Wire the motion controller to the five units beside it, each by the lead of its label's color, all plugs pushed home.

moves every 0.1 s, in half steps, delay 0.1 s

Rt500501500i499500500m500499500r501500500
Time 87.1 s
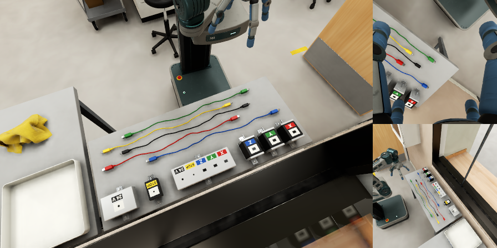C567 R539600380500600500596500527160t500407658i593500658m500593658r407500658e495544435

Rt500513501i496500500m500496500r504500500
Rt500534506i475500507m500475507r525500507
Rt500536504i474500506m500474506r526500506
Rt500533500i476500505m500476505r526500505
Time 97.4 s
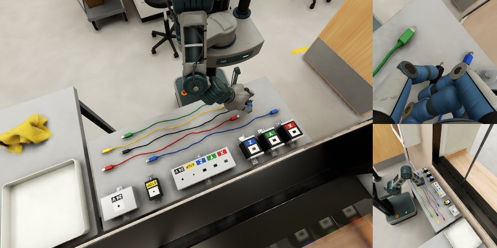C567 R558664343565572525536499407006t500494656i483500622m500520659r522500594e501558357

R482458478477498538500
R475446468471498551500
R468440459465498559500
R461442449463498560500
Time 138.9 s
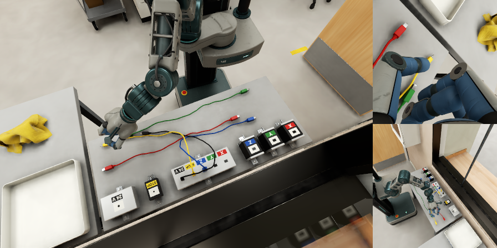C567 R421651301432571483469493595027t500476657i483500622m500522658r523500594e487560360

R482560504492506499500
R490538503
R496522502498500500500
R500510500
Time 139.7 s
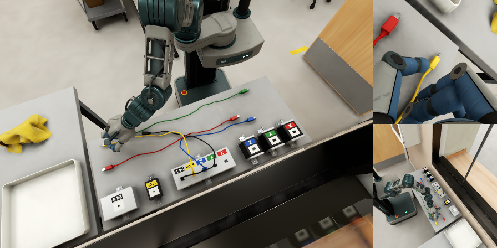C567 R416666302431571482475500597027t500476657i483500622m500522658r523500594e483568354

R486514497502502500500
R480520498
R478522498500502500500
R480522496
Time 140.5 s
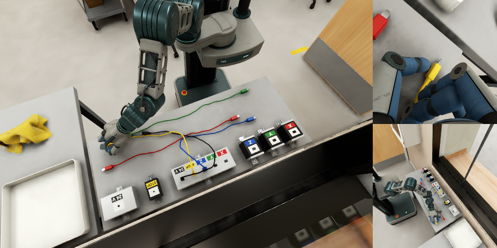C567 R409673301431571484477500597027t500476657i483500622m500522658r523500594e479575350

R500506500
hold
R500500500
hold
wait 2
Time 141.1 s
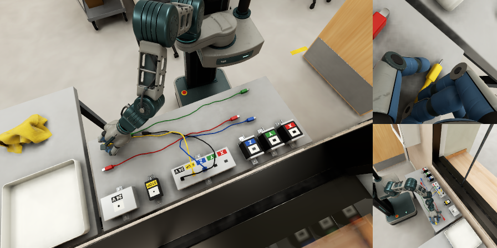C567 R408674301431571484477500597027t500476657i483500622m500522658r523500594e478576350

Rt500517497m500487496
Rt500518497m500486495
Rt500519495m500486495
Rt500518493m500485494
Rt500522489
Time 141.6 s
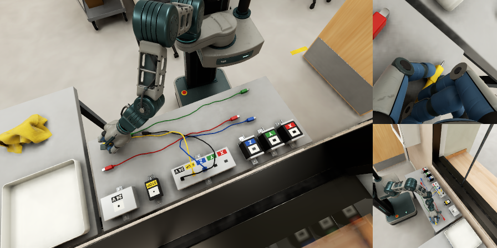C567 R408674301431571484477500597008t500489657i483500622m500516656r523500594e478576350

Rm500483491
R500502500t500518490m500480489
Rt500515491m500477488
Rt500514492
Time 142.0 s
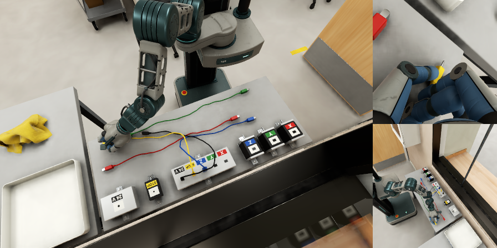C567 R409674301431571484477500597006t500495656i483500622m500521659r523500594e478576350

hold
hold
R500498502
R500490502
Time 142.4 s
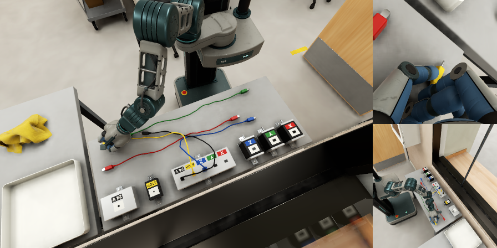C567 R409674301431571484477500597007t500495656i483500622m500521659r523500594e478575350

R500480500
R500470500
R500466500
R500466500
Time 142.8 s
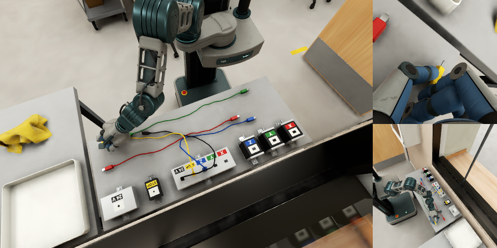C567 R409670301431571484477500597007t500495656i483500622m500521659r523500594e479573351

R500474500
R500484500
R500492500
hold
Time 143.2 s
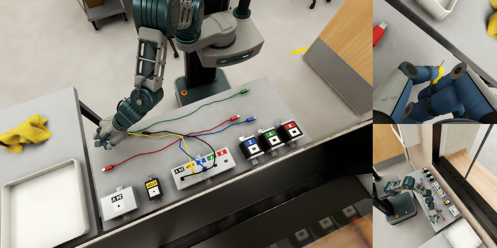C567 R409665301431571484477500597007t500495656i483500622m500521659r523500594e479570354

hold
R500496498504494500500
R502494498510486501500
R504488498518474502500e496494518
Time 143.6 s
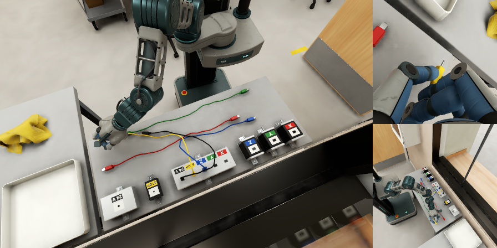C567 R409664301432571483474498597007t500495656i483500622m500521659r523500594e479569354

R507484493526462504500
R509476493535450505500
R511474491541440506500
R511472491541434508500
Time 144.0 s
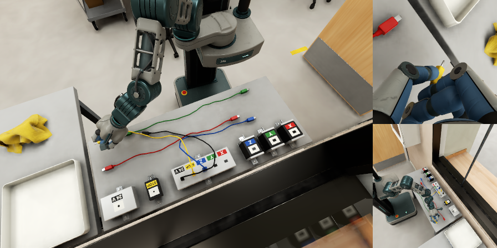C567 R410660299435573478447477582007t500495656i483500622m500521659r523500594e479565360

R511472493539432510500
R511472491539432512500
R511472491540432516500
R511472491536430517500
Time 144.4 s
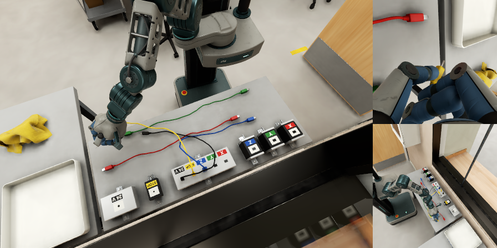C567 R413655298441575471422456544007t500495656i483500622m500521659r523500594e478562365

R513472491534430519500
R515474489534430521500
R520478482534430523500
R526480477530432523500e500498520
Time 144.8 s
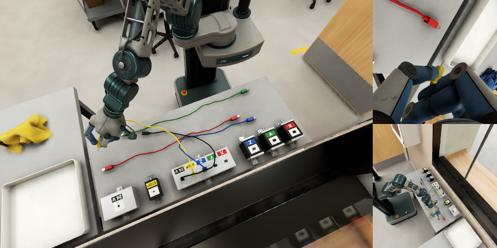C567 R416649295448576461423439482007t500495656i483500622m500521659r523500594e478557372

R532482473528432525500
R537486468529430527500
R541488464527430530500
R543490462525430532500
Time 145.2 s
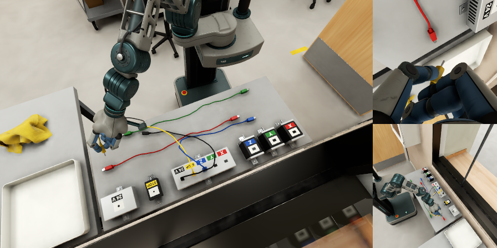C567 R422646290455576454451435442007t500495656i483500622m500521659r523500594e478557374

R543490464523432532500
R545490464521432534500
R545490464519432536500
R543490464518432539500
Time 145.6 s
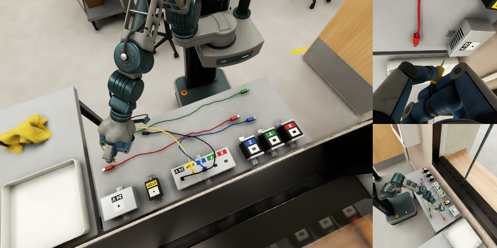C567 R432644281462575446502442418007t500495656i483500622m500521659r523500594e480557373

R543490462516434541500
R543492464514436541500
R545494464514438539500
R548502459511446537500
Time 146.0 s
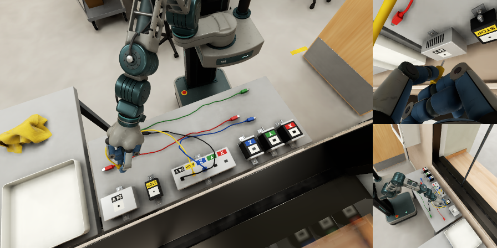C567 R441642273469572438555461427007t500495656i483500622m500521659r523500594e482557372

R552514457509454531500e510518475
R558528454506466526500e515526470
R554534457502474520500e518524460
R550542459501482514500e520524456
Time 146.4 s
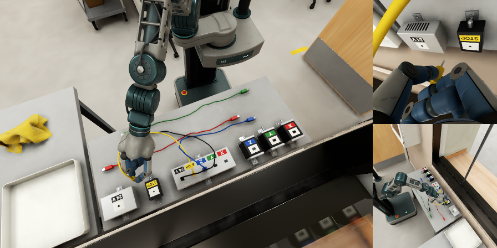C567 R452644264474570433584482448007t500495656i483500622m500521659r523500594e484560367

R541544464501488510500
R526538475501492506500
R515530485
R507522491
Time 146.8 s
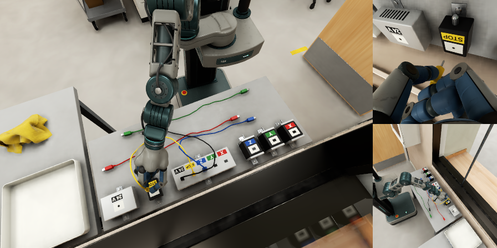C567 R461653257476569431590489458007t500495656i483500622m500521659r523500594e487565359

R504514498
R500506500
hold
R500500500
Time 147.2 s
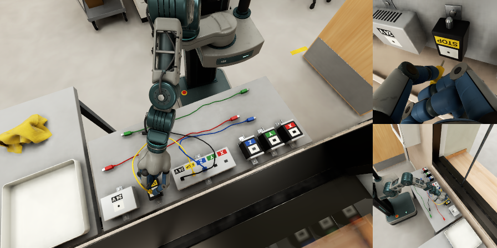C567 R462656256476569431590489458007t500495656i483500622m500521659r523500594e488567356

hold
hold
R500506500
R500512502
R502514502
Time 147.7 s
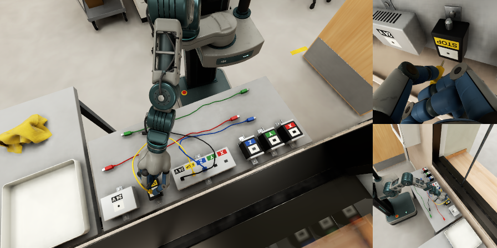C567 R462658256476569431590489458007t500495656i483500622m500521659r523500594e488568356

R502514502
hold
R500506502
R500508502
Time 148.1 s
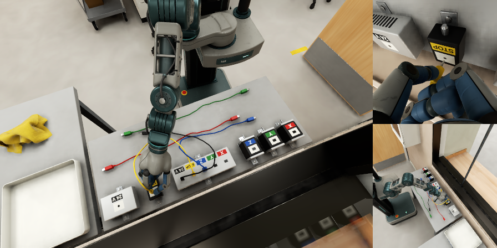C567 R462659256476569431590489458007t500495656i483500622m500521659r523500594e488569355

R500512500
hold
hold
hold
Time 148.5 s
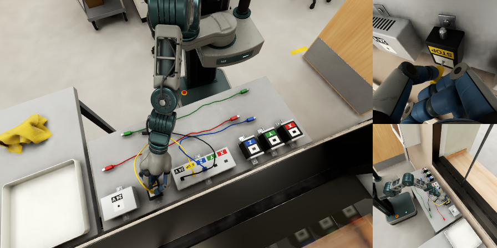C567 R462661256476569431590489458007t500495656i483500622m500521659r523500594e488569354

hold
R500506500
R498510500
R498514498
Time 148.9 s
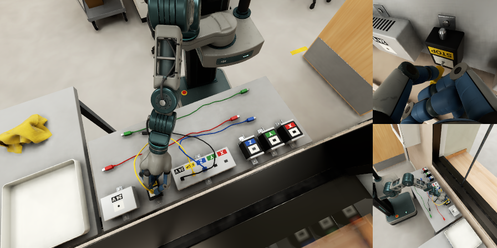C567 R462662256476569431590489458006t500495656i483500622m500521659r523500594e488570354

R498516498
R498516498
R498518498
R498522498
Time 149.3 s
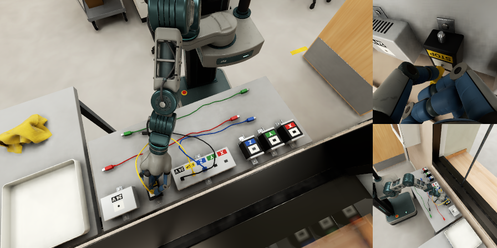C567 R462663256476568431590489458006t500496656i483500622m500521659r523500594e487571353

R498526498
R496528498
R495526494
hold
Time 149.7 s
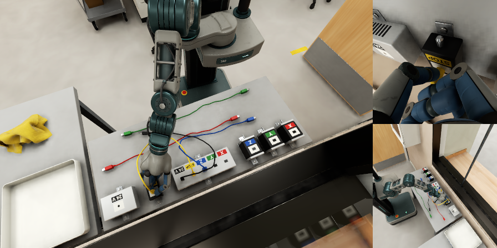C567 R461665256476568430590489458006t500498655i483500622m500523660r523500594e487572352

hold
hold
R500514498
R500508498
R500504498
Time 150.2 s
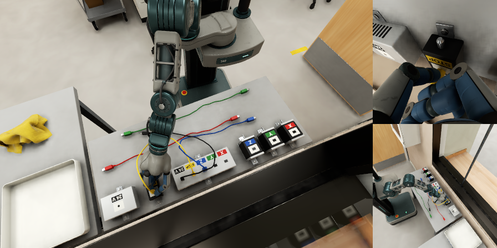C567 R461665256476568430590488458006t500499654i483500622m500524660r523500594e487572353

R500502500
hold
hold
Rt500497499m500494496
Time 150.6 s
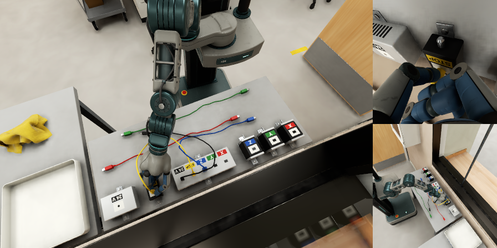C567 R461665256476568431590489458006t500498654i483500622m500524660r523500594e487572353

Rt500488499m500508499
Rt500488499
Rt500488498m500508499
Rt500484502m500501498
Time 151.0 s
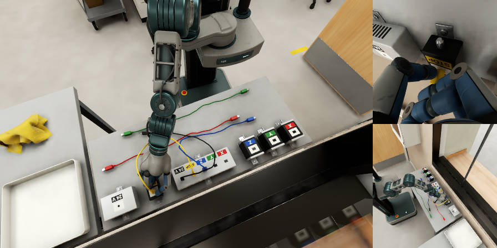C567 R461665256476569431590489458020t500489653i483500622m500528659r523500594e487572353

Rt500487504m500497498
Rm500496499
Rt500496502m500497500
Rt500498501m500498500
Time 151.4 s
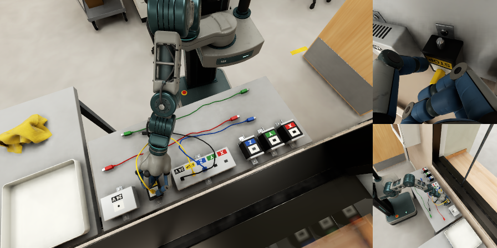C567 R461665256476569431590489458036t500474656i483500622m500529657r523500594e487572353

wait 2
R502496502
R507492505
R509480513
R512470521
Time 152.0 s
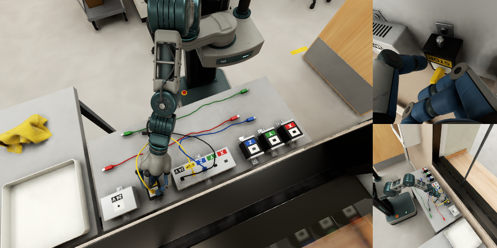C567 R462664256476569431590489458036t500472657i483500622m500527657r523500594e488570354

R511454529499508494500
R509444533499516488500
R505434534496530478500
R503430534495542470500e515458549
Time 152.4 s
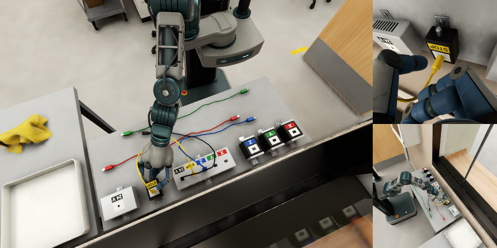C567 R464655262475569432587485453036t500472657i483500622m500527657r523500594e489563360

R499424532494554462500e513466549
R495420531492562459500e514466541
R493418529490566459500
R495422529488568459500
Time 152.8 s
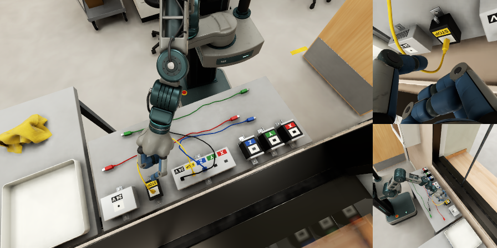C567 R463638270469573440553461425036t500472657i483500622m500527657r523500594e493554372

R497428530486570461500
R495436531485572463500
R497452528485572465500
R495468529483572469500
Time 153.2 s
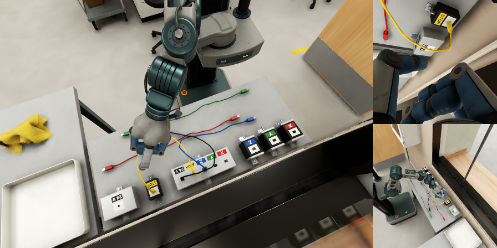C567 R462625276463577448505446416036t500472657i483500622m500527657r523500594e495550376

R495486529481574472500
R496498526479574474500
R499504528478572476500
R497506528476572478500
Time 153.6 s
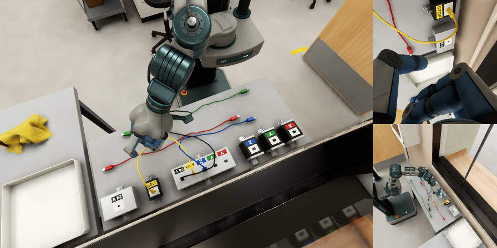C567 R461621282455579459452440436036t500472657i483500622m500527657r523500594e498549375

R499506528474574480500e509508489
R497508528472574482500
R497506530470572485500
R497506528471572487500
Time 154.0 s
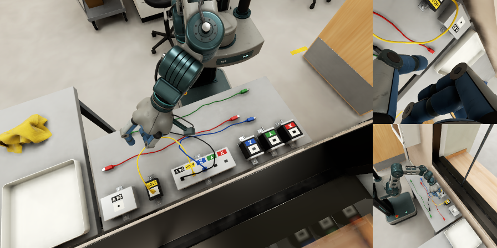C567 R460622289448580470420442483036t500472657i483500622m500527657r523500594e500550373

R499506528469572491500
R497506528467572493500
R497506530465572495500
R499508528463572495500
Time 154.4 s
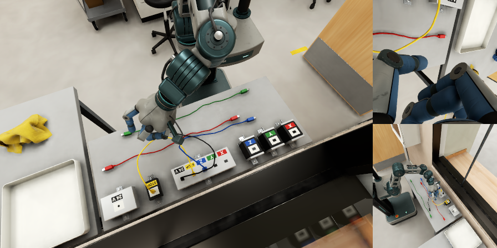C567 R460623295441579480422451538036t500472657i483500622m500527657r523500594e503550370

R499516528464568497500
R497526530464566501500
R495546533466560503500e506524481
R497568530468554503500
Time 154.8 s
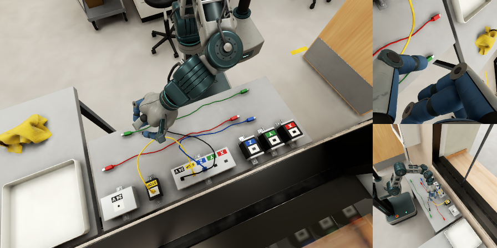C567 R459626302435576491452469582036t500472657i483500622m500527657r523500594e505552367

R495590533470548505500
R495604533472544505500
R497608530476536504500
R496602526480530504500
